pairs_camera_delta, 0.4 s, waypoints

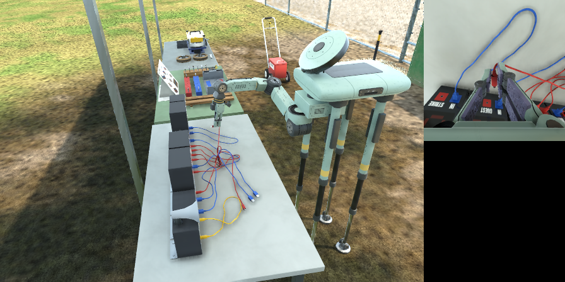R 30 -111 1823, -8 88 47, 36 46 -81, 12. Base. Camera 1808, -7 -84 -53

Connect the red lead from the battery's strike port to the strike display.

position x=-69 y=-32 z=+91 rotation rx=+1.0 ry=+4.9 rz=+4.0 grip=-12 | base forward=+0 left=+0 turn_left=+0.0
